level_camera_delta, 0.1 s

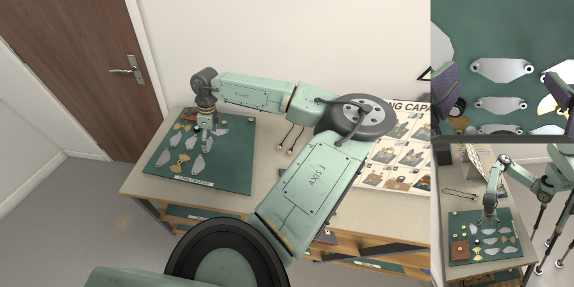R -30 442 429, 0 100 0, -20 0 -98, 108. Base. Camera 494, 0 74 67, 100 0 0

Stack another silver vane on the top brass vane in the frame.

R499503500500500500500 B500500500
